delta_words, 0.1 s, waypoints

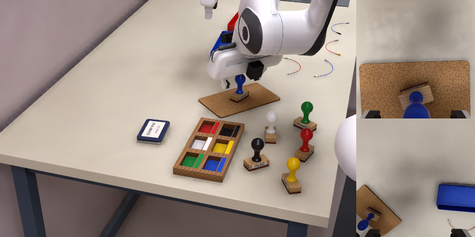R 83 542 1494, -8 100 -3, 20 5 98, 80. L 152 665 1311, -12 97 22, 89 0 47, 80. Camera 727, -1 51 86, 100 1 0

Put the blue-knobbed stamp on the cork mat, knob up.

R right 0 L right 6 up 66 near 10 tipaway 0
